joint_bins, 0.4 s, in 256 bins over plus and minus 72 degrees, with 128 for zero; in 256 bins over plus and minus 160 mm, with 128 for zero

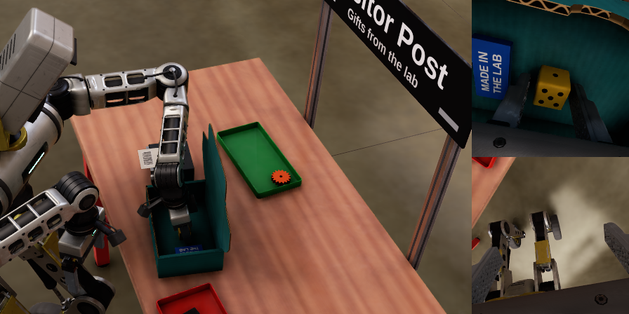R joints 141 55 -110 116 -55 98 -122, 337 -222 1072, 0 0 -100, 0 -100 0, 110. L joints 92 36 -105 112 -105 80 -74, 428 135 822, 18 10 -98, -46 89 0, 43. Torso joints 333. Base. Camera 814 -1048 2239, -16 72 -68, 96 27 6

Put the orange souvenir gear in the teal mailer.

128 128 128 128 128 128 128 255 147 137 138 136 150 141 129 100 126 128 128 128
